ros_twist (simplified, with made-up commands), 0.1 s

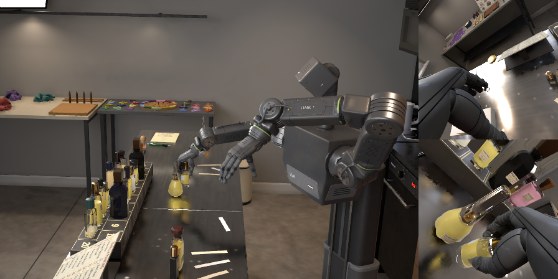R 310 -646 1020, -6 -10 -99, 84 -55 0, 31, tips 13 19 104, 18 62 105, 3 64 105, -11 58 102, -23 58 92. L 448 169 1308, 0 0 -100, -100 0 0, 81, tips 13 10 103, 18 -89 104, 3 -89 105, -11 -90 102, -24 -88 86. Base. Camera 1051 1402 1810, -37 -89 -28, -93 38 2

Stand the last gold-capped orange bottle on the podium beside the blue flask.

right_twist: {linear: {x: 0.002, y: 0.001, z: 0.011}, angular: {x: 0.00, y: 0.00, z: 0.00}}
right_gripper: {position: 0.017}
right_thumb: {thumb_x: -0.001, thumb_y: -0.028, thumb_z: 0.007}
right_index: {index_x: 0.004, index_y: 0.013, index_z: 0.005}
right_middle: {middle_x: 0.003, middle_y: 0.015, middle_z: 0.005}
right_ring: {ring_x: 0.000, ring_y: 0.016, ring_z: 0.003}
right_little: {little_x: 0.000, little_y: 0.000, little_z: 0.000}
left_twist: {linear: {x: 0.000, y: 0.000, z: 0.000}, angular: {x: 0.00, y: 0.00, z: 0.00}}
left_gripper: {position: 0.081}
left_thumb: {thumb_x: 0.000, thumb_y: 0.000, thumb_z: 0.000}
left_index: {index_x: 0.000, index_y: 0.000, index_z: 0.000}
left_middle: {middle_x: 0.000, middle_y: 0.000, middle_z: 0.000}
left_ring: {ring_x: 0.000, ring_y: 0.000, ring_z: 0.000}
left_little: {little_x: 0.000, little_y: 0.000, little_z: 0.000}
cmd_vel: {linear: {x: 0.000, y: 0.000}, angular: {z: 0.00}}
